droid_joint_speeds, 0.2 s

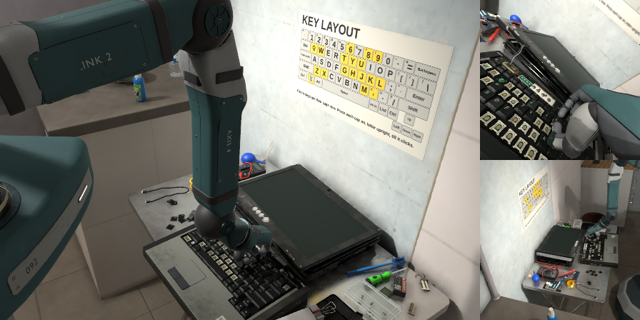R joints -44 74 110 -41 6, 385 341 34, -3 5 -100, 77 64 1, 5, tips 18 31 107, 18 60 109, 7 44 68. Torso joints 753. Base. Camera 387 -313 695, -4 86 -51, 100 5 0

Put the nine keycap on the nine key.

[0.01, 0.06, -0.05, -0.01, -0.02, 0.97, 0.000, 0.000, 0.000, 0.000, 0.000, 0.000, 0.000, 0.000, 0.000, 0.000, 0.000, 0.000, 0.00]
